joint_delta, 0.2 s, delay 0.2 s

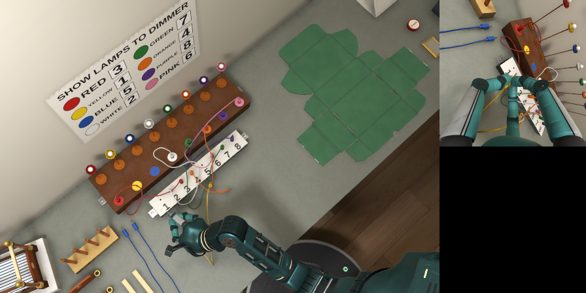R joints 9 3 112 31 -82 58, 556 -33 884, 76 -22 -61, 3 -93 37, 4, tips 0 -12 153, 4 2 150, -12 7 153. Torso joints 677. Base. Camera 352 89 2211, 13 -27 -96, -91 -41 0

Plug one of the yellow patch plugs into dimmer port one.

R488546350456607526496t500507497i497498499m509493494
